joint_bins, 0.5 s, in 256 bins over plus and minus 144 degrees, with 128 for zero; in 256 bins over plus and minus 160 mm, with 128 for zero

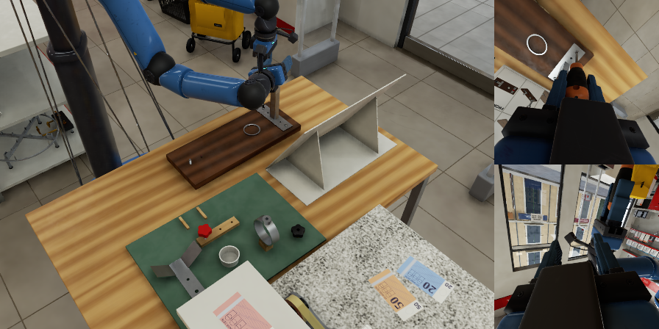R joints 40 22 81 82 -103 80, 559 -340 303, 48 86 -18, -85 40 -35, 56. L joints -43 54 39 0 -93 -167, 538 -218 198, -1 0 -100, 50 87 0, 33. Torso joints 817. Base. Camera 316 -1479 1073, 9 69 -72, 99 -14 -1

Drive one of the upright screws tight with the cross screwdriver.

128 128 128 128 128 128 151 128 127 131 128 127 156 0 128 128 128 128
